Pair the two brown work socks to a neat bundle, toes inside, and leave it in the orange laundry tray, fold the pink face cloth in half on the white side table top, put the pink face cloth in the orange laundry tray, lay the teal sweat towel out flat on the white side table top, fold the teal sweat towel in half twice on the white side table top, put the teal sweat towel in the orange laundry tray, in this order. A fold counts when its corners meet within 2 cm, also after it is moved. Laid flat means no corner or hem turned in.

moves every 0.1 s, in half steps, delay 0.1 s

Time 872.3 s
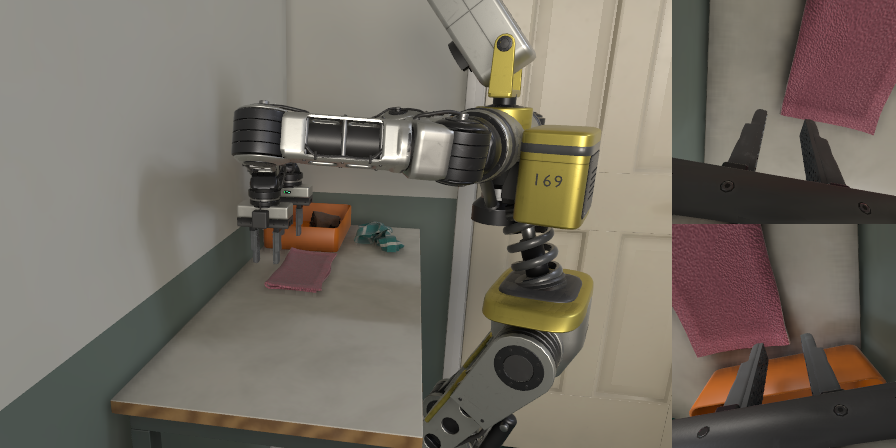C515 R470594561501600500401501516034e539525574 L461595507500600500599500485034e469521438

R542454487500500500500e530458534 L544454503
R525476490 L525476501
R507492496500500500503 L508494500500500500503
hold
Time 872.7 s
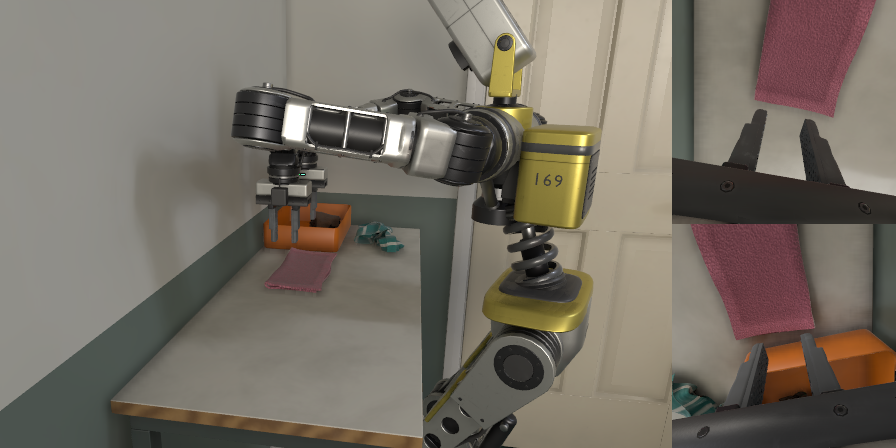C515 R478584558500600500401500516034e545516582 L470584508500600500599500485034e470515437

hold
hold
hold
R490520502 L491518504
R479540507 L479540507
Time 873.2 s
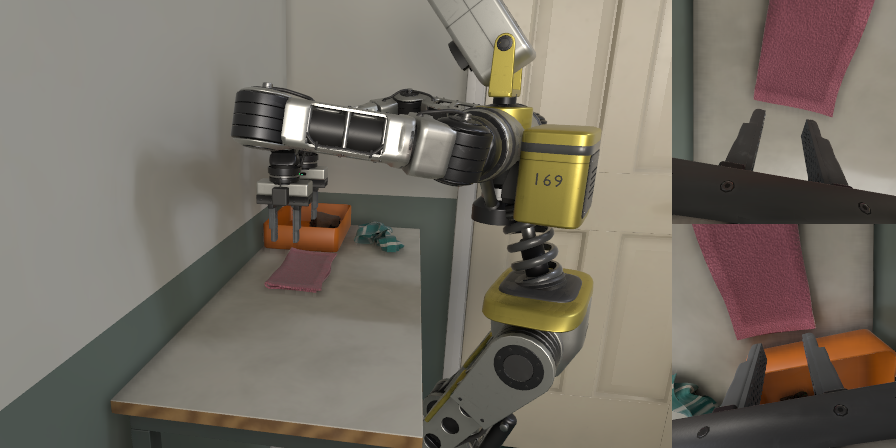C515 R478584558500600500401500515037e545516582 L470584508500600500599500485037e470515437

R469562509 L467562509e496526517
R465572510 L463572510e495532526
R471578508 L469578507e497534521
R479576507500500500500 L479576505500500500500
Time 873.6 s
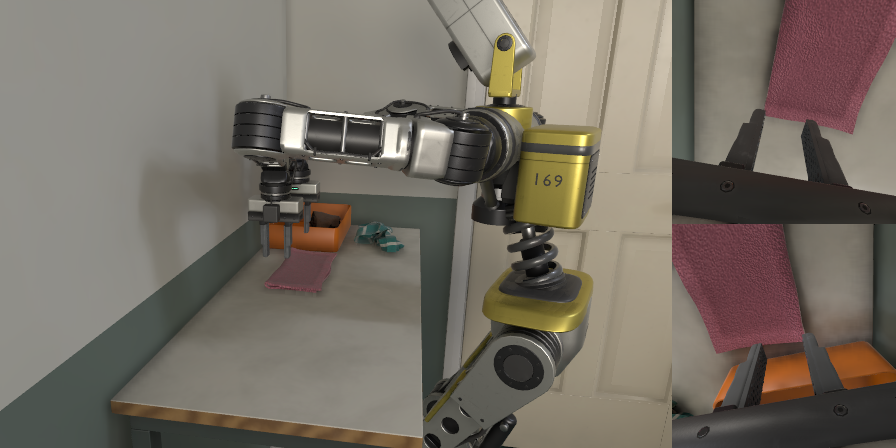C515 R472596559500600500401500515037e540524577 L464596509500600500599500485037e469521440

R489564505 L488564503
R496548501 L494550501
R500532500 L498532500
R500520500500500500493 L500518500500500500492
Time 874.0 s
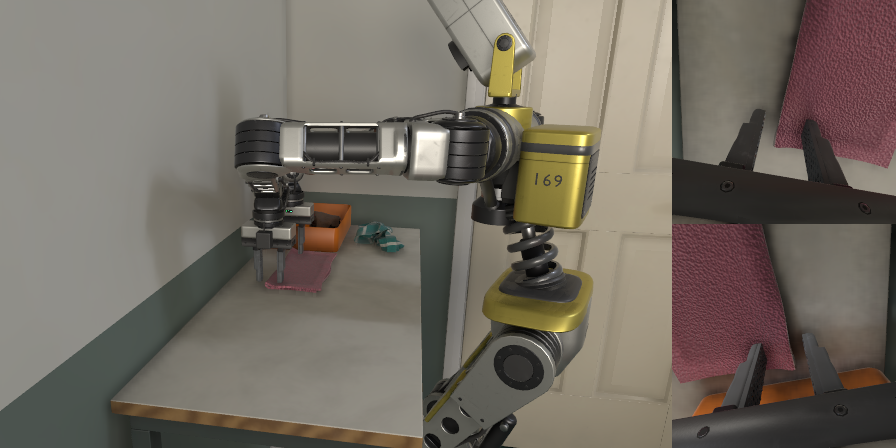C515 R469609560501600500401501515037e537534571 L461610510501600500599499485037e469527444

R502518500500500500500 L502518500
R506518499500500500486 L503518497498500500489
R508518498 L508518498
R510518498498500500491 L509518496500500502491
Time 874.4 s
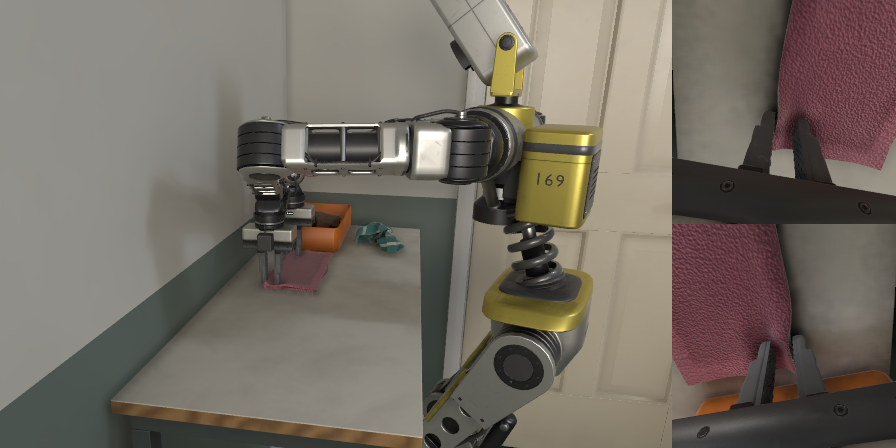C515 R470610560501600500401501516019e537534571 L462610510501600500599499484019e469528444

R514518497 L513518495
R516518498500500498495 L515518495498500498494
R516518498500500498495 L515518495498500498494
R514520497 L513518495498500498500
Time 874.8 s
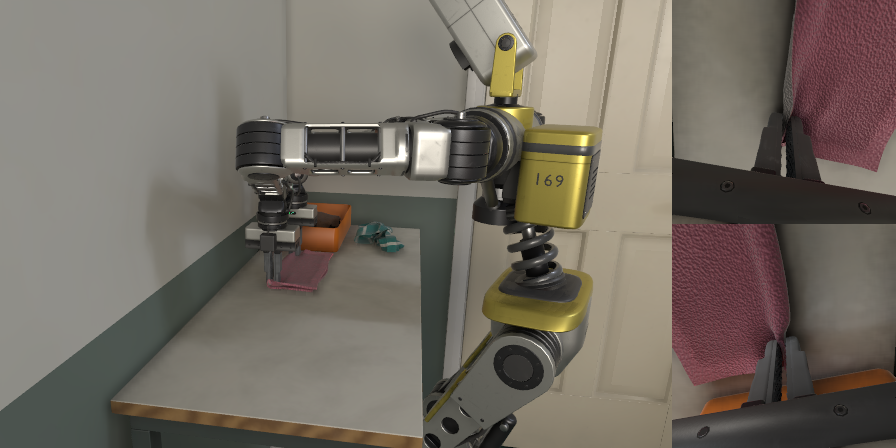C515 R472609560499600500401499516006e539533574 L464610510500600501599501484006e469528444

hold
hold
hold
R514498499 L511496493
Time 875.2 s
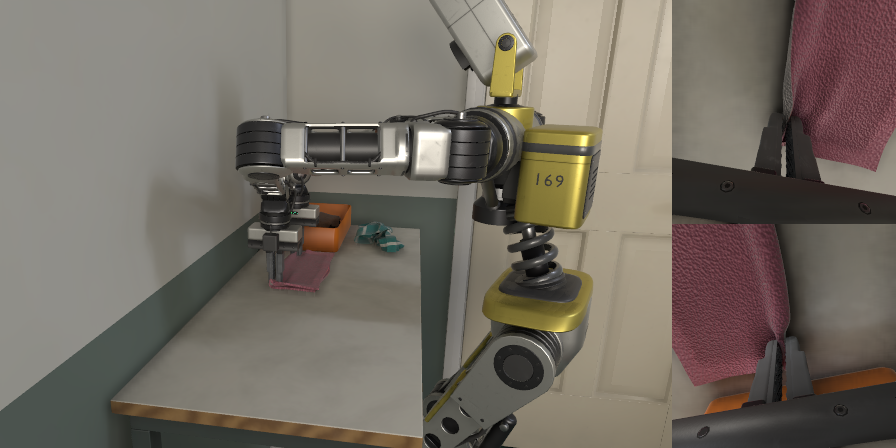C515 R472609560499600500401499516006e539532575 L464610510499600501599501485006e469528444

R520474498 L517472492
R522444497 L521442495
R522416497 L524416497
R526406496 L528406496
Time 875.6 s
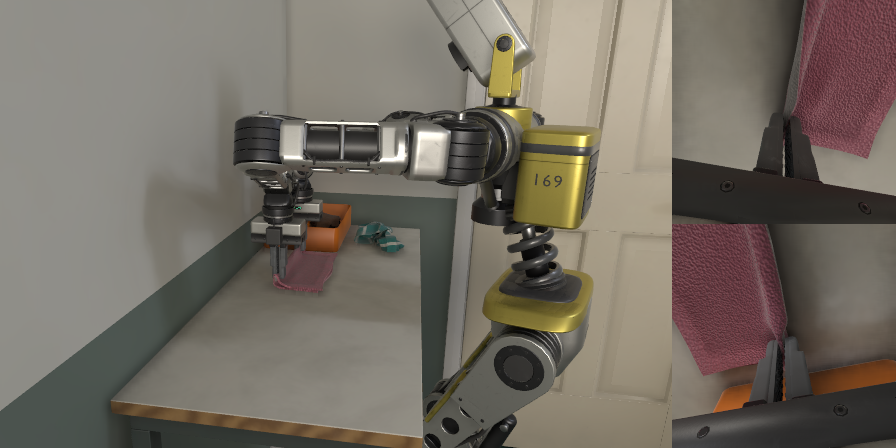C515 R475604559500600500401500516005e542528579 L467604509500600500599500484004e469525441

R530408495500500500490 L530408495500500500490e506452488
R528410496 L528410496e508450488
R524410497 L521410495
R512412499 L510412498
